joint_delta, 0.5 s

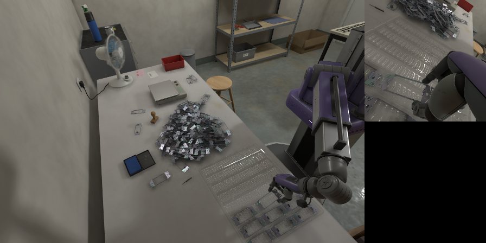R joints -51 85 120 -36 -102 131, 504 364 60, 20 3 -98, 19 -98 1, 15, tips 15 22 122, 15 71 123, 7 33 77, -8 30 70, -17 31 63. Torso joints 554. Base. Camera 891 630 819, -12 -73 -68, -97 24 -9

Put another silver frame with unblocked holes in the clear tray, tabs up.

R501490501504509511485t500505499i501496499m500500500r500500499l501500501 B500500500
